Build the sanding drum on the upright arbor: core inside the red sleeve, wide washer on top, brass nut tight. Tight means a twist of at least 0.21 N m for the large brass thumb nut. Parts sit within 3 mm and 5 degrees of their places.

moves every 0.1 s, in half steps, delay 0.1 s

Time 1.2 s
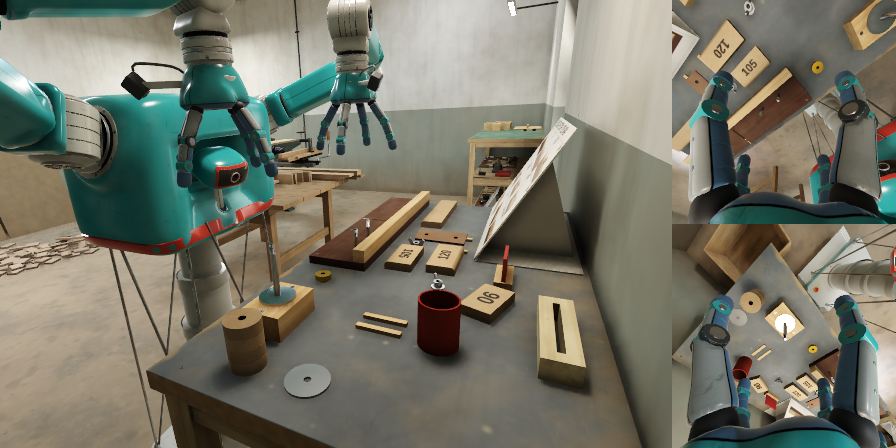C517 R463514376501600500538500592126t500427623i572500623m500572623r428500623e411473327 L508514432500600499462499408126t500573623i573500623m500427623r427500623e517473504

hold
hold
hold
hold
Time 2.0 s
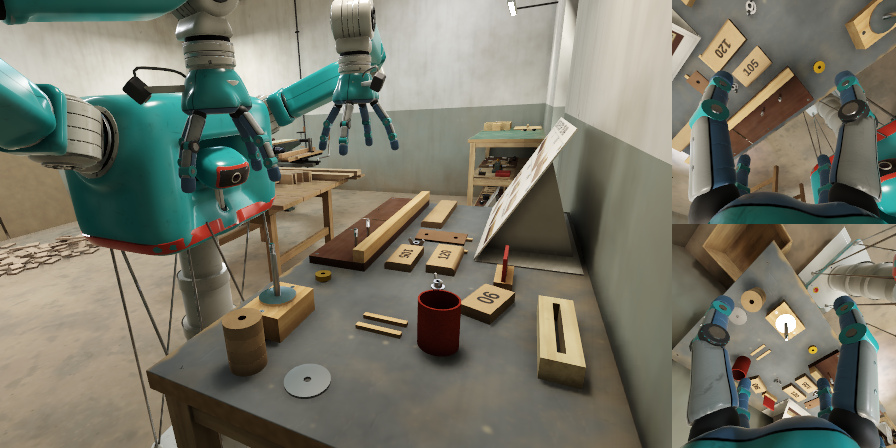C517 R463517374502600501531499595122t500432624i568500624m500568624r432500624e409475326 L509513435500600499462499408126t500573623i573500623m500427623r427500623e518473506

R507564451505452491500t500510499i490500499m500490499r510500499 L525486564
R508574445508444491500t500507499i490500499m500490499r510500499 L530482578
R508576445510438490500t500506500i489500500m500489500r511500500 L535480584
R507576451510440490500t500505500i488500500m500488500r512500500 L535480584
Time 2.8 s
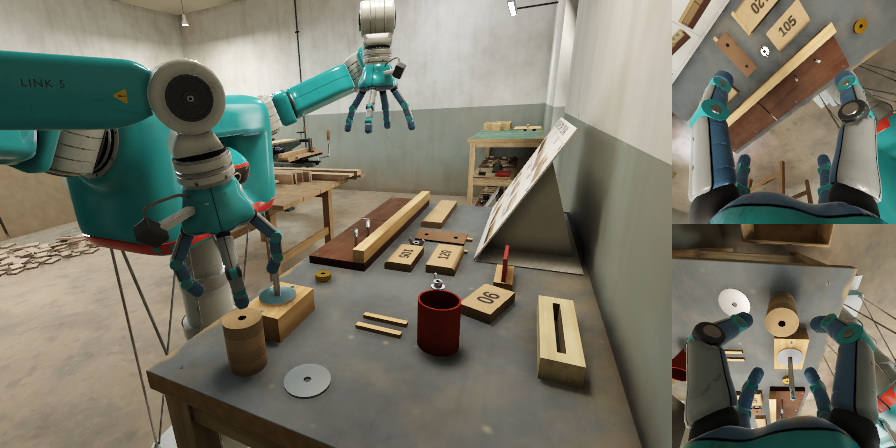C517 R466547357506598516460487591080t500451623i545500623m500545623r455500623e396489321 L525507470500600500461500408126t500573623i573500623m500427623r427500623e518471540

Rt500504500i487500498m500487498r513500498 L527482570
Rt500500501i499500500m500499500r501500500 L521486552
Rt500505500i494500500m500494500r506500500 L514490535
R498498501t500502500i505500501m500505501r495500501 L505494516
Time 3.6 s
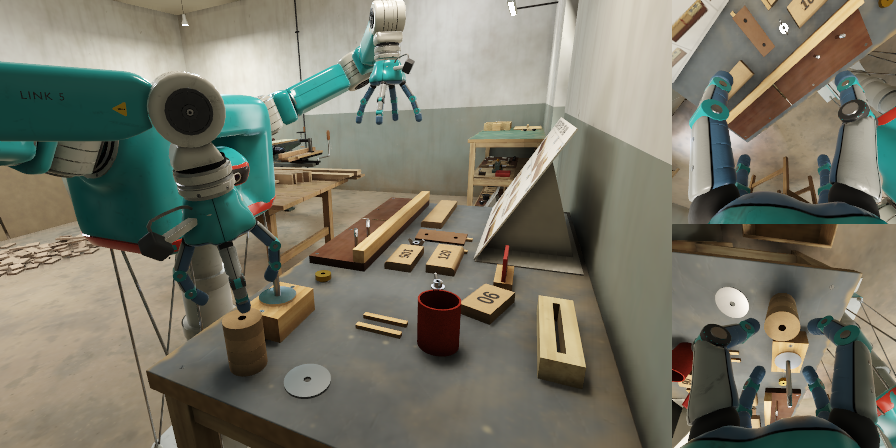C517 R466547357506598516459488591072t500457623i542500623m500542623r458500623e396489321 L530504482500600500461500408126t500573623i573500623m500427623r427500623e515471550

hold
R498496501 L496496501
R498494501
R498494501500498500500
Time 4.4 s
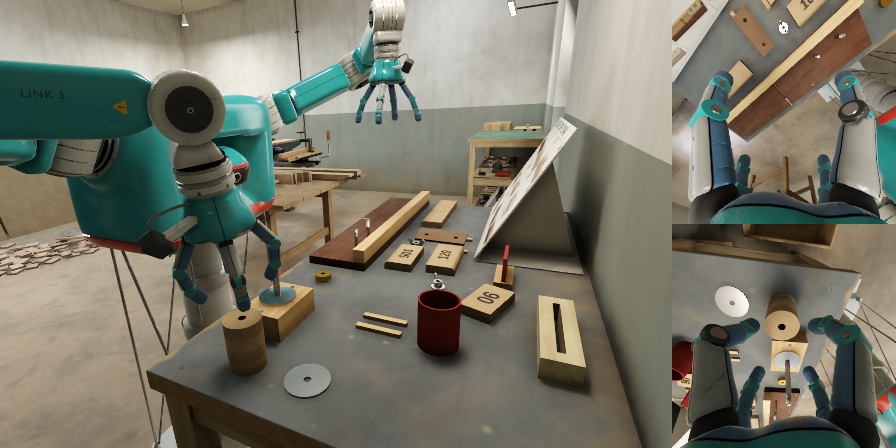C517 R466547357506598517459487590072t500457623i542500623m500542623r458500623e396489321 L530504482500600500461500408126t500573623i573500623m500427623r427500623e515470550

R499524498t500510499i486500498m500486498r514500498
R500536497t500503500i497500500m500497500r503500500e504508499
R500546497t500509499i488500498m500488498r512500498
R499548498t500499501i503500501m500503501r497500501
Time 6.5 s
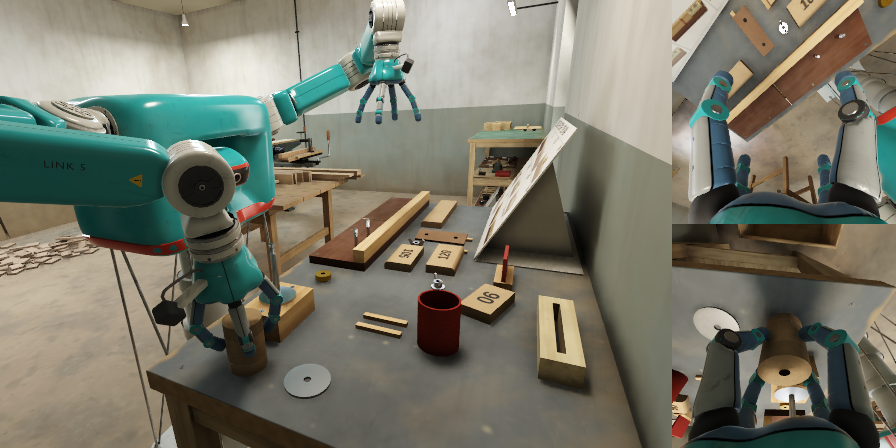C517 R467565356506598516460487591046t500471623i530500623m500530624r470500623e398496320 L530504482500600500461500408126t500573623i573500623m500427623r427500623e515471550

R498482501t500512495i482500493m500482493r518500493
R498462501i483500494
R498434501i484500494r516500494
R500412503500498500500t500511496
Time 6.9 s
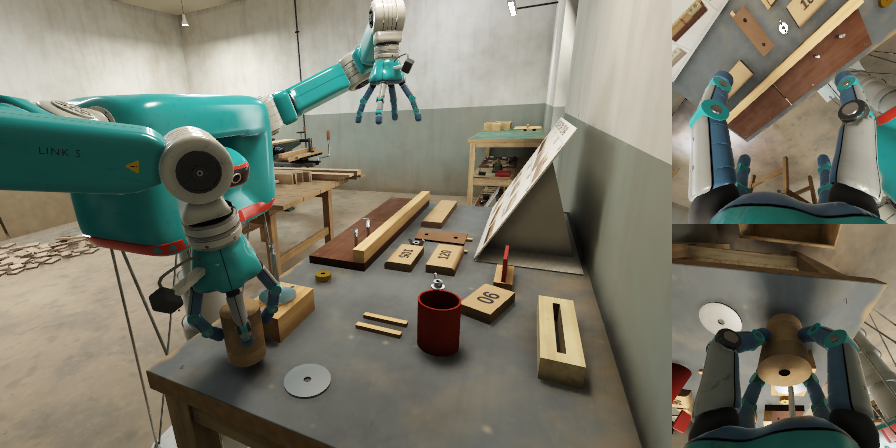C517 R467557356506598516460487591044t500472623i529500623m500529623r472500623e396493320 L530504482500600500461500408126t500573623i573500623m500427623r427500623e515471550

R502402509500496500500
R503400520500496500500
R510408543500494500500e528470506
R515418562500492500500e547474509
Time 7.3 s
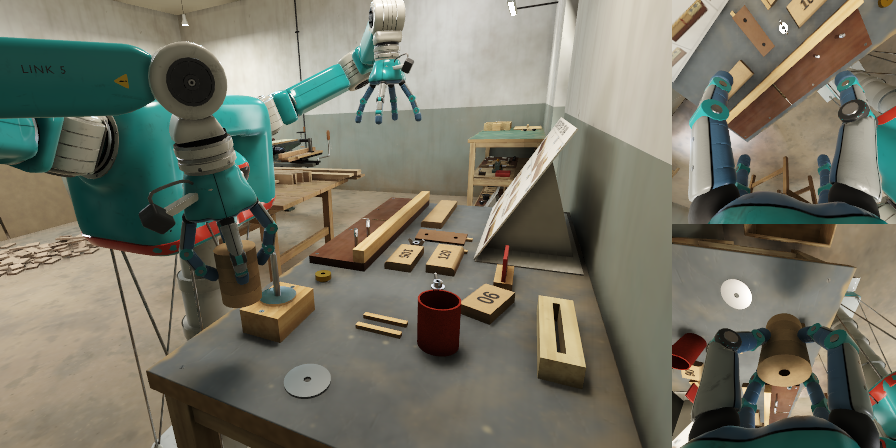C517 R468536361506598517457488590044t500472623i529500623m500529623r472500623e399486322 L529503482500600500461500408126t500573623i573500623m500427623r427500623e515470550

R518428575500492500500e560478512
R519434579500492500500
R517440578500492500500
R515450572500492500500
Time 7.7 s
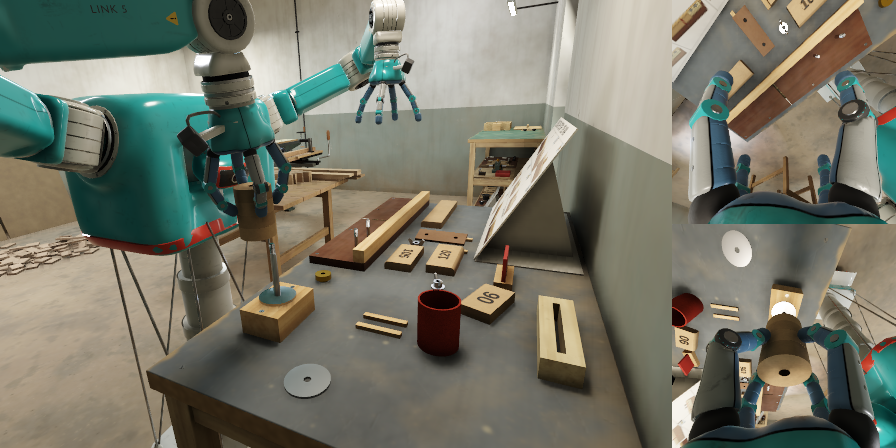C517 R472522378505599516452488587044t500472623i529500623m500529623r472500623e413481325 L530504482500600500461500408126t500573623i573500623m500427623r427500623e515470550

R511480550500494500500
R505510526500496500500
R499516508
hold
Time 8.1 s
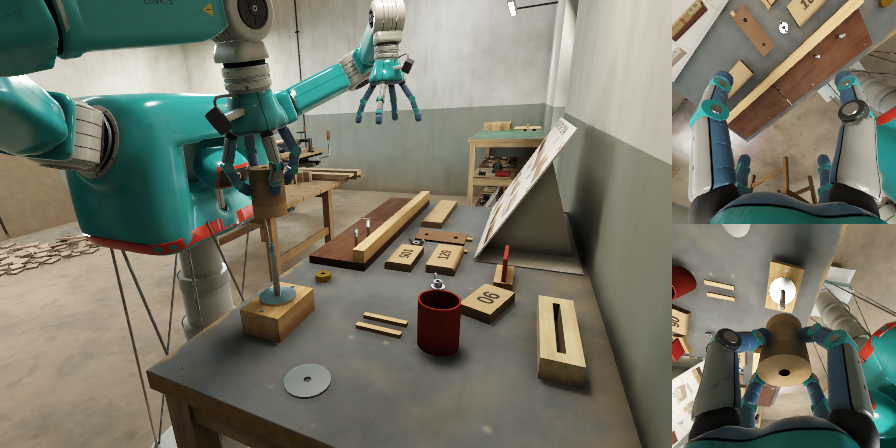C517 R474522385504599517449488585044t500472623i529500623m500529623r472500623e419481327 L530504482500600500461500408126t500573623i573500623m500427623r427500623e515470550

hold
hold
hold
R498510494
R499522488
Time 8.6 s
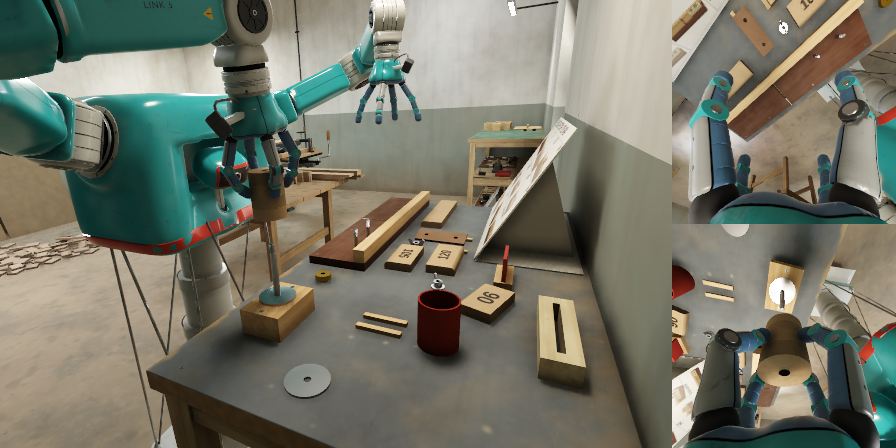C517 R474522385504599517449488585044t500472623i529500623m500529623r472500623e419482326 L530504482500600500461500408126t500573623i573500623m500427623r427500623e515470550

R499532488497500500500
R498536491
R496530495
R496520498
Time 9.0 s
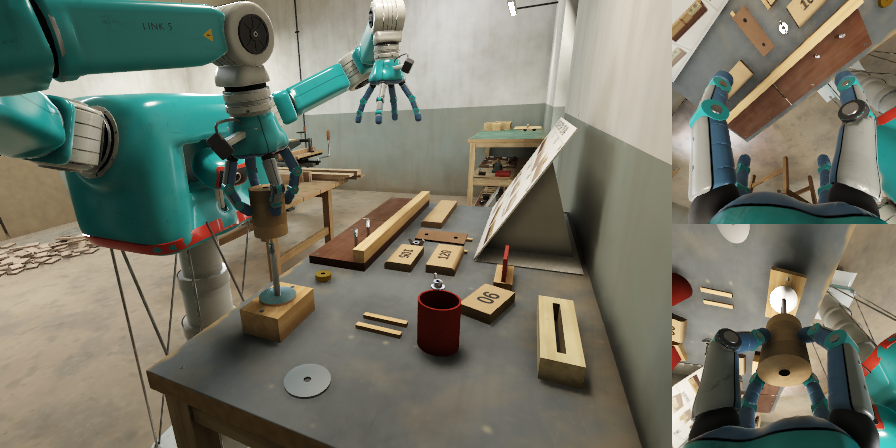C517 R474530382504599515449489585044t500472623i529500623m500529623r472500623e417485325 L530504482500600500461500408126t500573623i573500623m500427623r427500623e515470550

R498516501
R498520501
R498532501e498508497
R498544501
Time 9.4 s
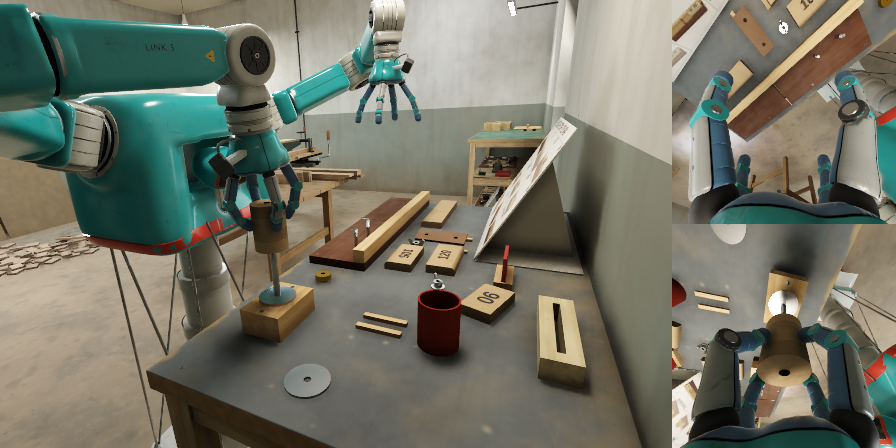C517 R474535382504599515449489585044t500472623i529500623m500529623r472500623e417487325 L530504482500600500461500408126t500573623i573500623m500427623r427500623e515470550

R498550501
R498554501
R498550501
R497542500
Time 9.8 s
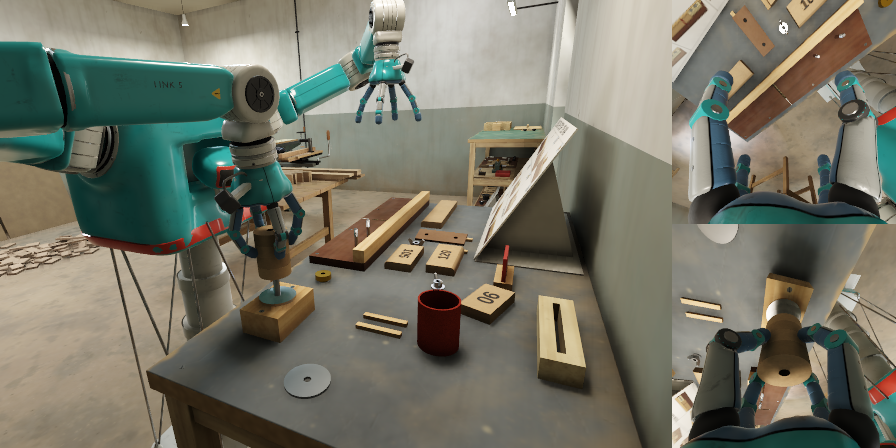C517 R474547382504599515449489585044t500472623i529500623m500529623r472500623e418493324 L530504482500600500461500408126t500573623i573500623m500427623r427500623e515470550

R498528501
R498518501
hold
hold
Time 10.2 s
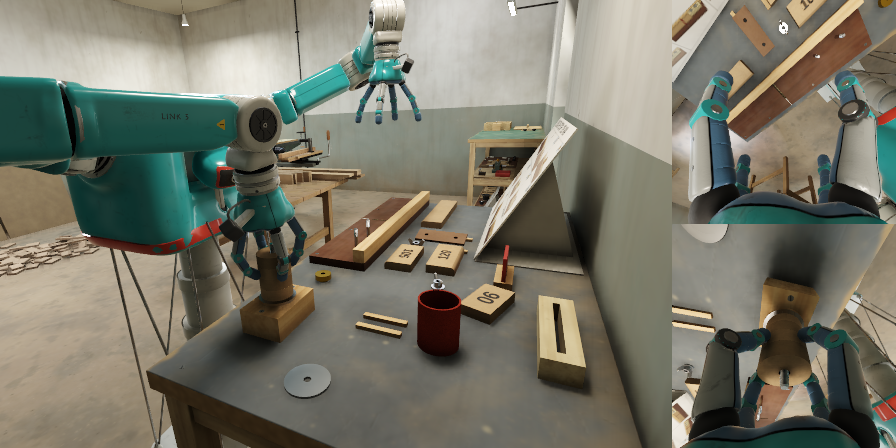C517 R474553382504599515449489585044t500472623i529500623m500529623r472500623e418495324 L530504482500600500461500408126t500573623i573500623m500427623r427500623e515470550

hold
Rt500508497i488500496m500488496r512500496
Rt500503499i496500499m500496499r504500499
R497498500500502500500t500499500i501500500m500501500r499500500
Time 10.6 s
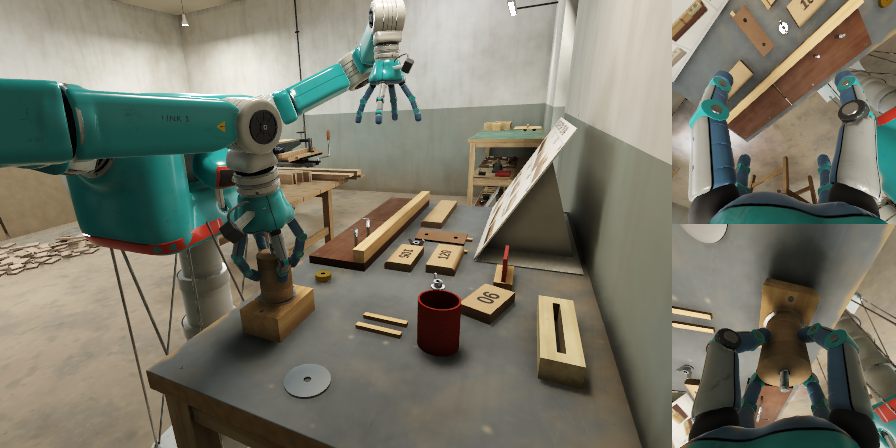C517 R474553382504599515449489585044t500471623i529500623m500529623r471500623e418495324 L530504482500600500461500408126t500573623i573500623m500427623r427500623e515470550

R497496500t500498500i502500500m500502500r498500500
R498482501t500497500i503500500m500503500r497500500
R501462502t500496500i504500500m500504500r496500500
R510436497498498501500t500488500i512500500m500512500r488500500
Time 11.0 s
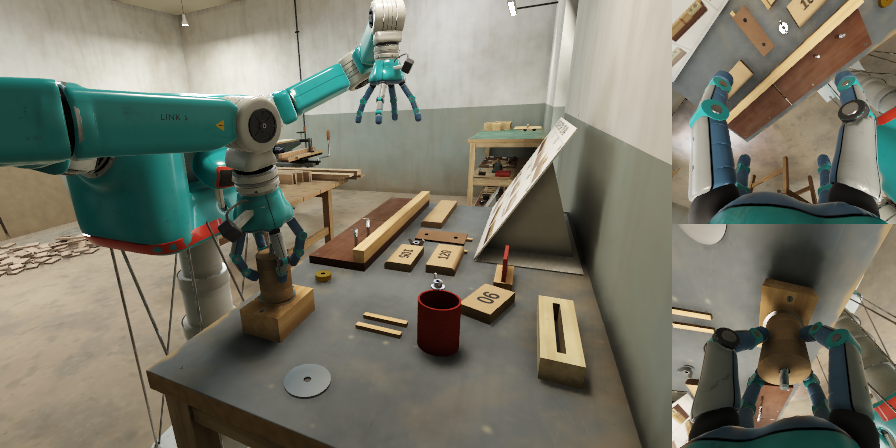C517 R473552382504599515450489586049t500469623i531500623m500531623r469500623e418495324 L530504482500600500461500408126t500573623i573500623m500427623r427500623e515470550

R524422492497496502500t500488500i513500500m500512500r488500500
R555442483496494501500t500490500m500510500r490500500
R586472474494494499500e554490524
R599494468493492501500r497500500
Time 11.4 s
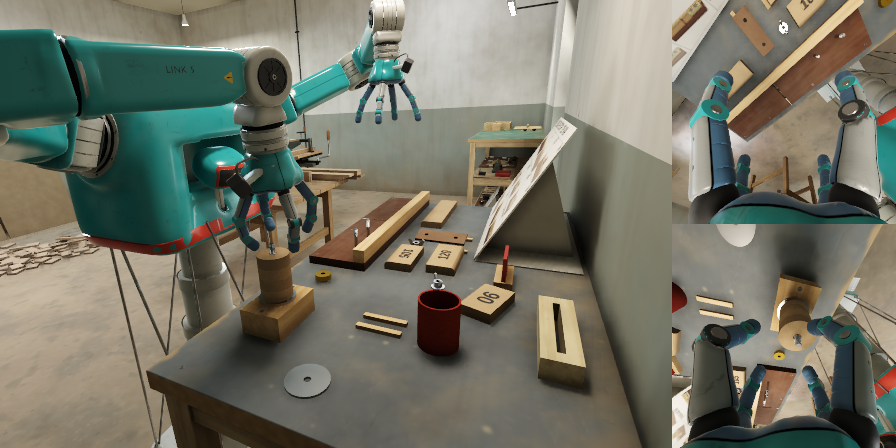C517 R482538379503599513447491584073t500457623i543500623m500543623r457500623e426489328 L529504482500600500461500408126t500573623i573500623m500427623r427500623e515470550

R599502468493492501500
R599508468493492501500
R599510468490492500500
R601510467490490500500
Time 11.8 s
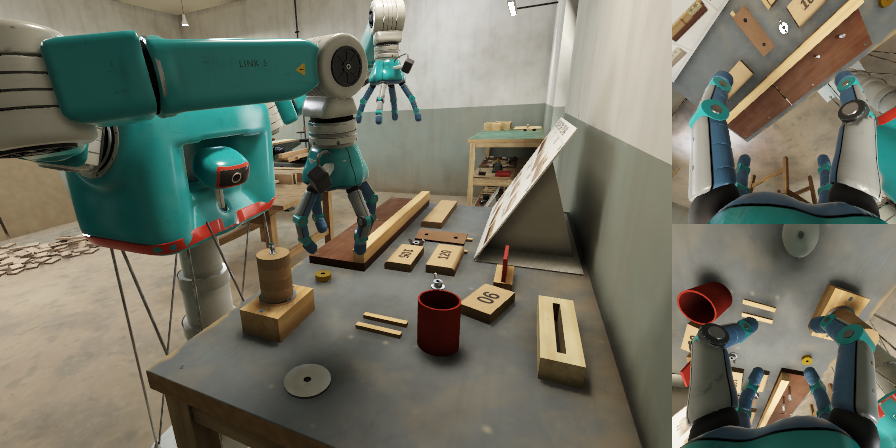C517 R505539372501600508442494581075t500455623i545500623m500544623r456500623e441492336 L529504482500600500461500408126t500573623i573500623m500427623r427500623e515470550

R601510470492490499500
R593516470492492499500
R582524474492494499500
R550530483e543510548
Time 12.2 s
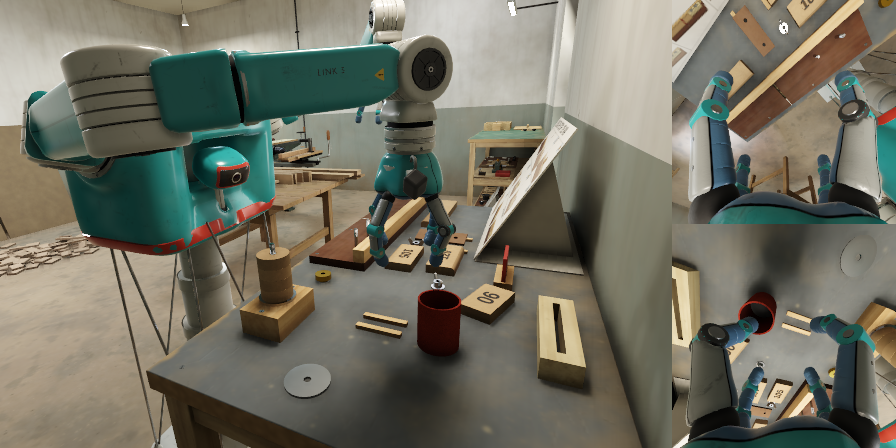C517 R526543365499600502437498578076t500455623i545500623m500544623r455500623e456495351 L530504482500600500461500408126t500573623i573500623m500427623r427500623e515470550

R521532494496498498500
R505520496
hold
hold
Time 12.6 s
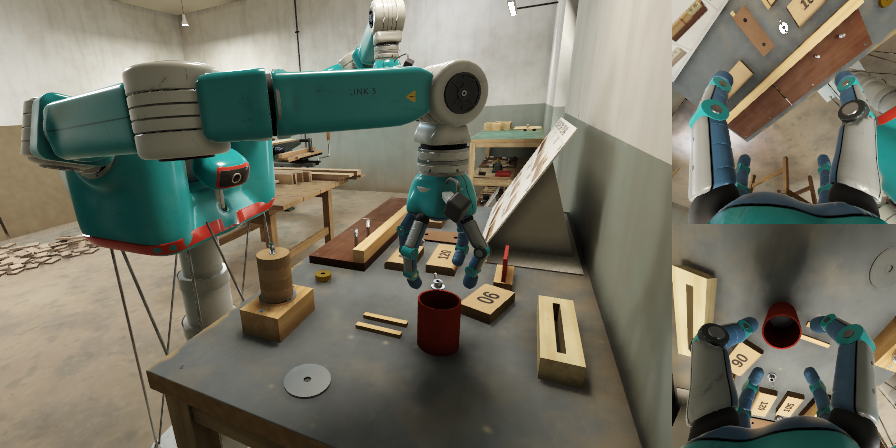C517 R531548363500600500436500577076t500455623i545500623m500544623r455500623e458496354 L529504482500600500461500408126t500573623i573500623m500427623r427500623e515471550

hold
hold
R499514498t500502500i497500500m500497500r503500500
R502532499t500506499i491500499m500491499r509500499
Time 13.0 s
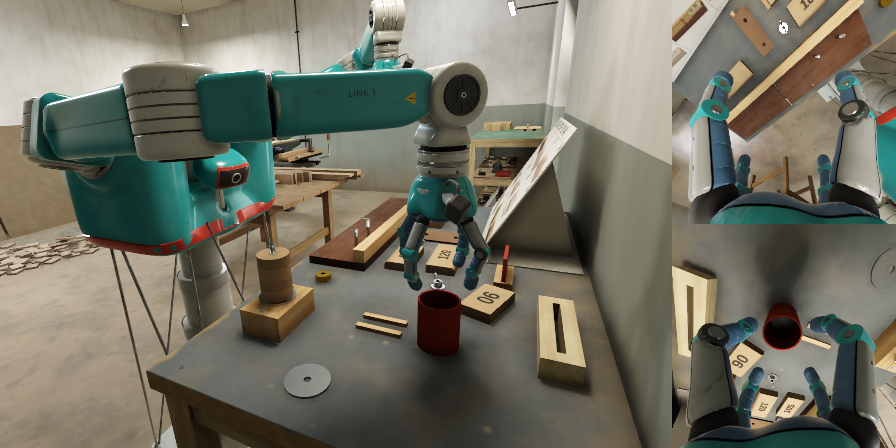C517 R531550363500600500436500577075t500456623i544500623m500544623r456500623e458497354 L530504482500600500461500408126t500573623i573500623m500427623r427500623e515471550

R502550499t500502500i497500500m500497500r503500500
R500556500t500507499i491500499m500491499r509500499
R498550501t500500501i502500501m500502501r498500501
R497536500
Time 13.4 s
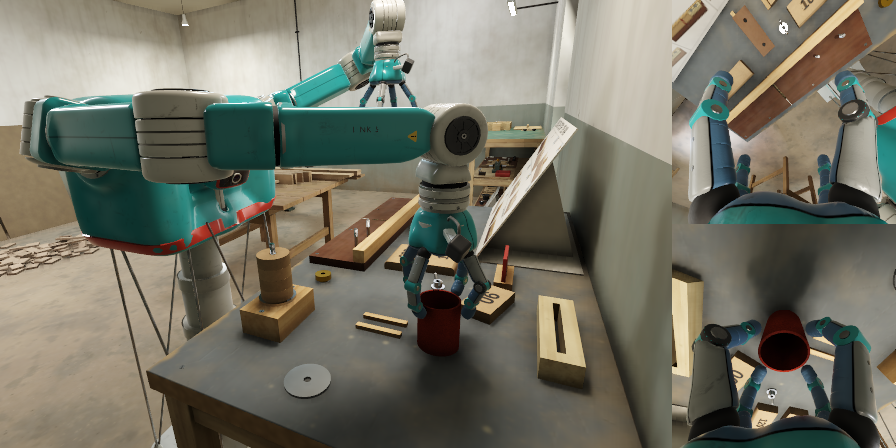C517 R531561363500600500436500577062t500461622i537500622m500537623r463500623e459503355 L530504482500600500461500408126t500573623i573500623m500427623r427500623e515471550

R497518500t500497501
Ri502500500r498500500
hold
hold
Rt500504500i496500500m500495500r504500500
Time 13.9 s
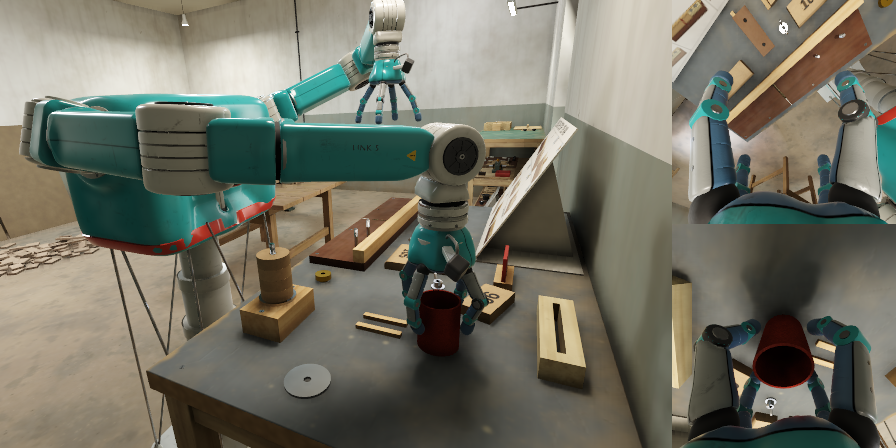C517 R531564363500600500436500577069t500459623i541500623m500541624r459500623e459505355 L530504482500600500461500408126t500573623i573500623m500427623r427500623e515471550

R500496500t500505500i495500500r505500500
Rt500505500i495500500m500495500r505500500
R498496501500502500500t500505500i495500500m500494500r505500500
Rt500506500i495500500m500494500r505500500
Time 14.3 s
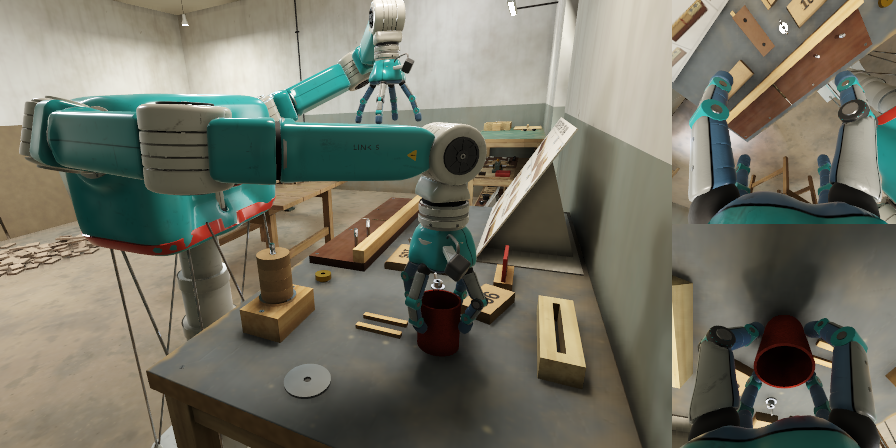C517 R531564363500600500436500577058t500464623i536500623m500536624r464500623e459505355 L530504482500600500461500408126t500573623i573500623m500427623r427500623e515471550

Rt500506500i495500500m500494500r505500500
Rt500506500i495500500m500494500r505500500
Rt500502500i499500500m500498500r501500500
R498498501500502500500t500505498i493500498m500492497r507500498
R498496501t500509496i488500496m500486495r513500496
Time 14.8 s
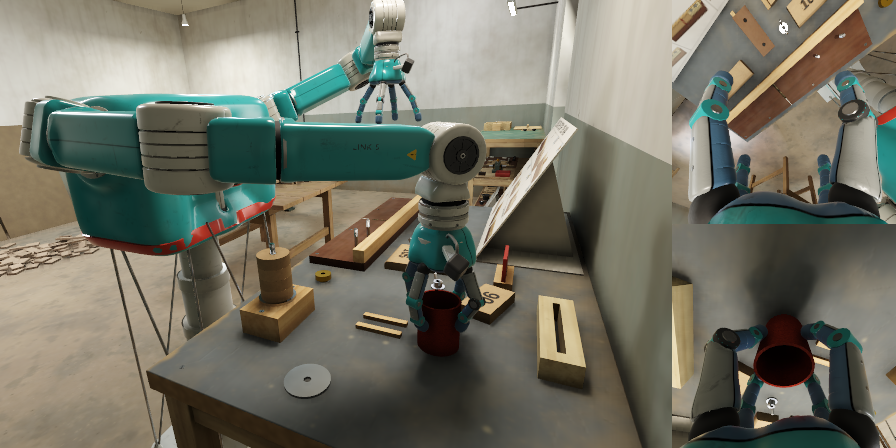C517 R531564363500600500437500578052t500467624i533500623m500533624r467500624e459505355 L530504482500600500461500408126t500573623i573500623m500427623r427500623e515471550

R498482501t500512496i484500495m500482494r517500495
R498462501t500512496r516500495
R497436500500498500500r515500495
R493418501
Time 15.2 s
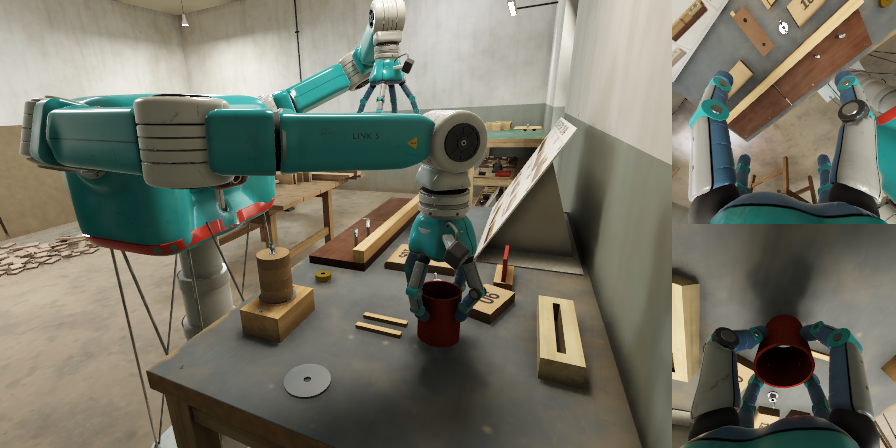C517 R531557363500600500437500578049t500469623i532500623m500531623r468500623e459501354 L530504482500600500461500408126t500573623i573500623m500427623r427500623e515471550

R475412510500498500500m500484495e479448476
R451416518500498500500
R427432524500496500500
R413452528500496500500
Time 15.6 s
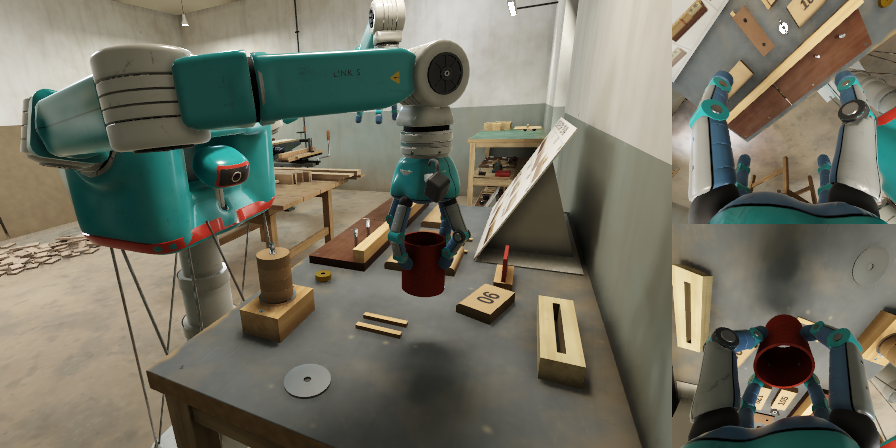C517 R522540366500600500435500576049t500469623i532500623m500531623r469500623e451491346 L529504482500600500461500408126t500573623i573500623m500427623r427500623e515470550

R407464530501496502500
R403466532501494502500e442480454
R405466534501494502500e446474463
R405466534501496502500
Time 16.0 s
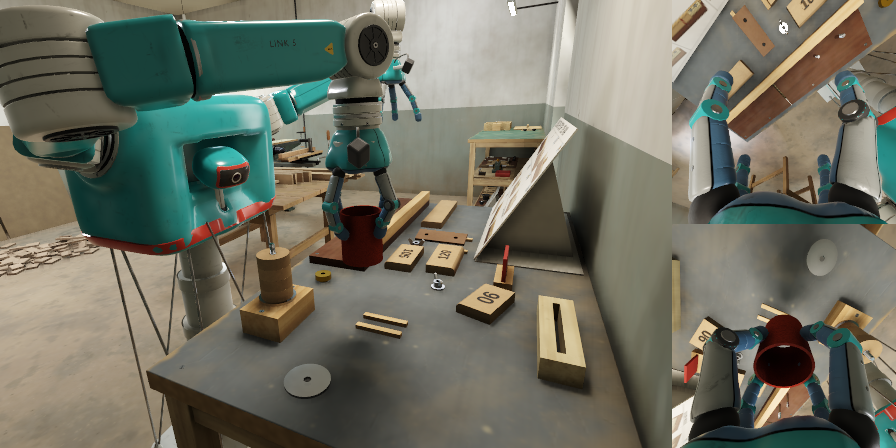C517 R501533373500600500432500574049t500469623i532500623m500531623r469500623e439487336 L530504482500600500461500408126t500573623i573500623m500427623r427500623e515471550

R406466533501496502500
R405468531500494500500
R409468530500494500500
R418472528501496502500
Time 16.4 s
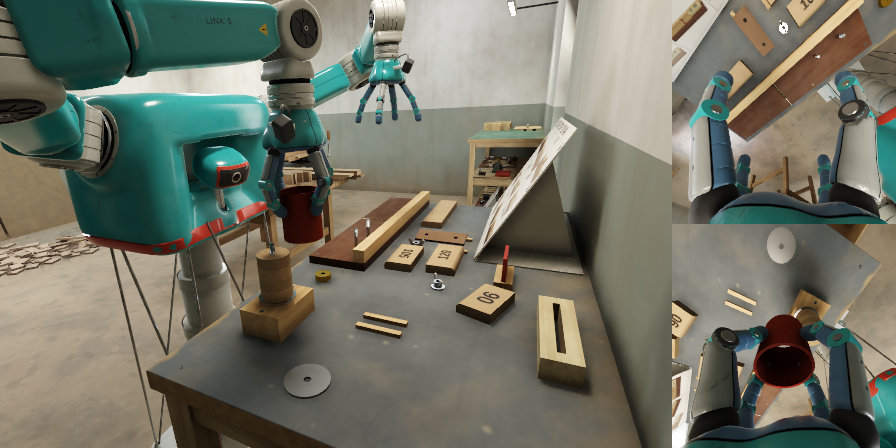C517 R481526379501600500430501571049t500469623i532500623m500531623r469500623e428482330 L530504482500600500461500408126t500573623i573500623m500427623r427500623e515470550

R445492520
R471510512501498502500
R488512504e493498498
hold
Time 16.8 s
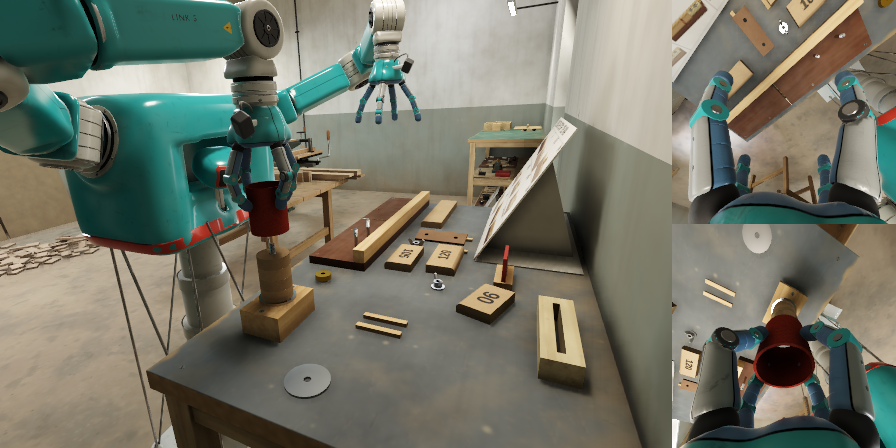C517 R473527382500600500429500570049t500469623i532500623m500531623r469500623e424481329 L530504482500600500461500408126t500573623i573500623m500427623r427500623e515470550

hold
hold
hold
R501512502
R500526503498500501500
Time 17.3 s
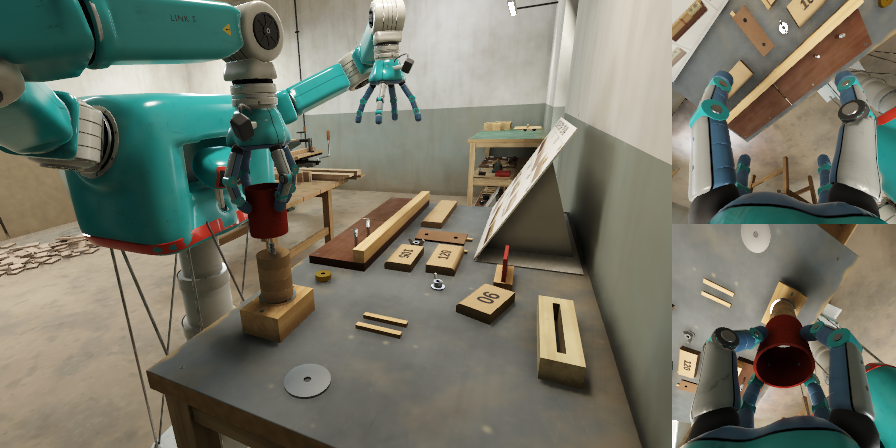C517 R473527382500600500429500570049t500469623i532500623m500531623r469500623e424481329 L530504482500600500461500408126t500573623i573500623m500427623r427500623e515470550

R500532503
R498530501
R498524501
R498518501
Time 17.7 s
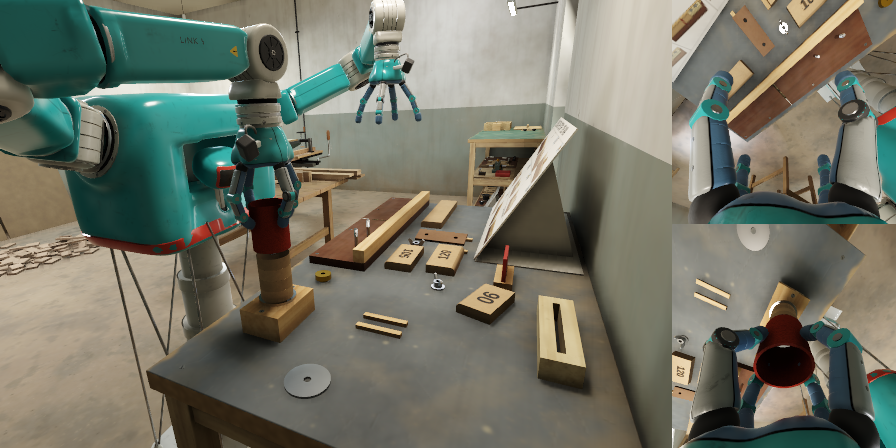C517 R474535382499600500429500570049t500469623i532500623m500531623r469500623e425485328 L530504482500600500461500408126t500573623i573500623m500427623r427500623e515470550

R498520501
R497526500
R497538500
R498548501
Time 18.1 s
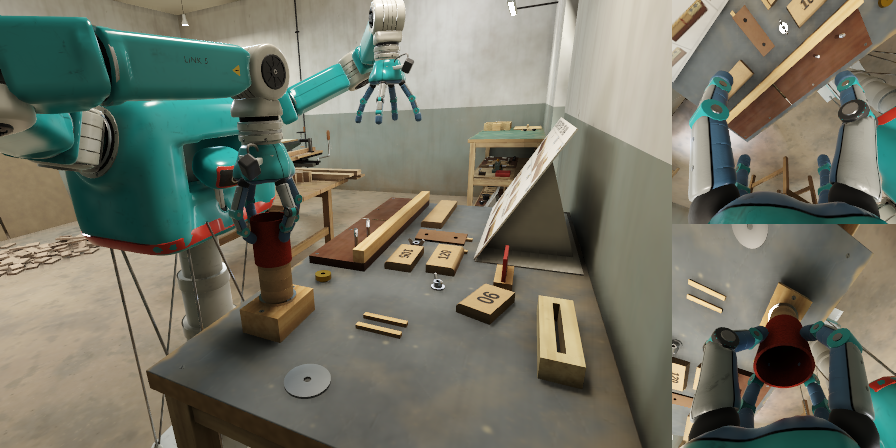C517 R474540382500600500429500570049t500469623i532500623m500531623r469500623e426488328 L530504482500600500461500408126t500573623i573500623m500427623r427500623e515470550

R498550501
R498546501
R498532501
R498518501
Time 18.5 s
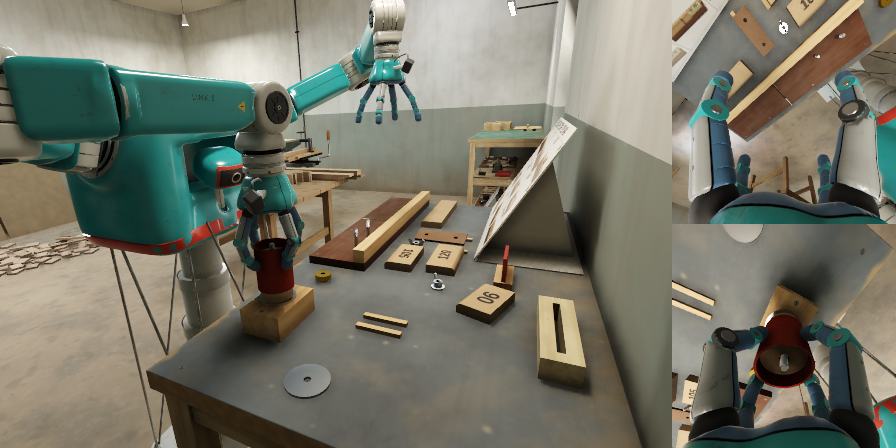C517 R474551382499600500429500570049t500469623i532500623m500531623r469500623e427494328 L530504482500600500461500408126t500573623i573500623m500427623r427500623e515470550

R498508501
hold
hold
Rt500505499i492500498m500492498r507500498
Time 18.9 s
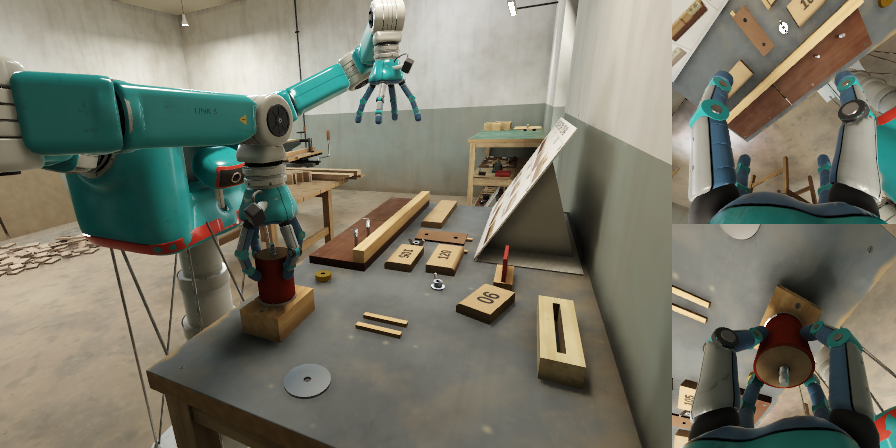C517 R474553383500600500429500570050t500468623i532500623m500531623r468500623e427494327 L530504482500600500461500408126t500573623i573500623m500427623r427500623e515470550

Rt500500501i499500500m500499500r501500500
R497498500500502500500t500498500i502500500m500501500r499500500
R497496500t500497500i503500500m500503500r498500500
R498482501t500497499i504500500m500504500r496500500
R500462500t500492500i507500500m500509500r492500500
R502436496500498500500t500491500i509500500m500510500r490500500
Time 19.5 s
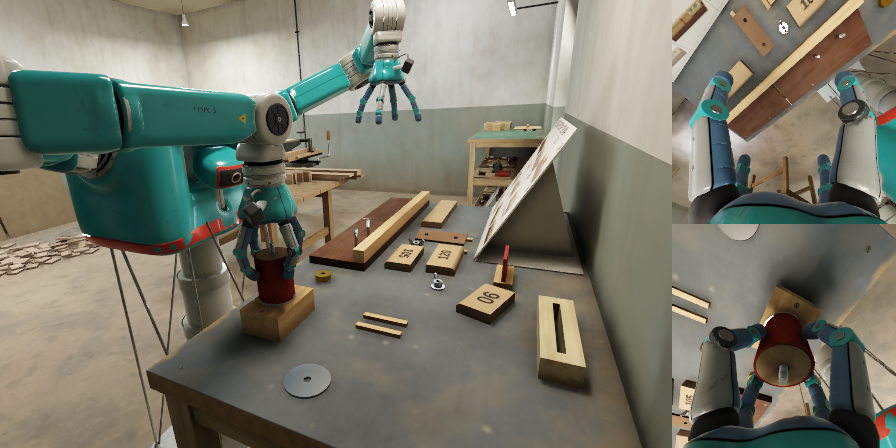C517 R474551383500600500429500571057t500465623i536500623m500535623r465500623e426493328 L530504482500600500461500408126t500573623i573500623m500427623r427500623e515470550

R503422485500496500500i507500500e486454501
R516440455500496500500e476468496
R526472426500494500500r498500500e469492489
R532502411500492500500
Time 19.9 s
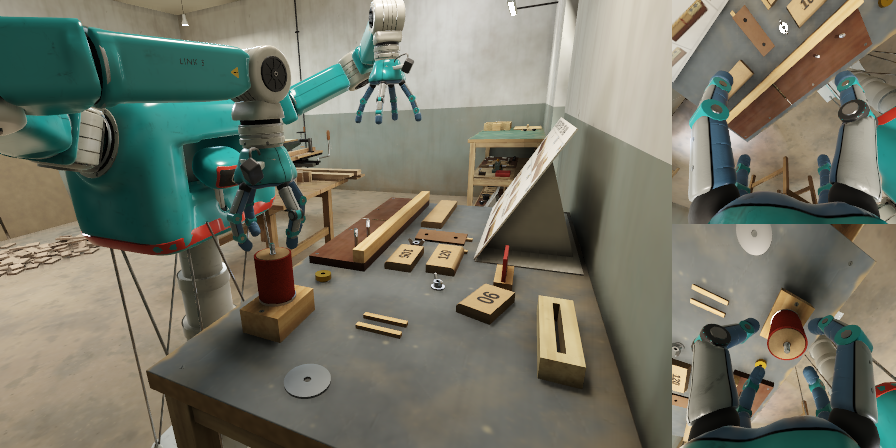C517 R476538376500600500427500569074t500457623i543500623m500543623r457500623e421487326 L529504482500600500461500408126t500573623i573500623m500427623r427500623e515471550

R534520407500492500500
R533532409500492500500
R530542415499492498500
R522558434499494498500
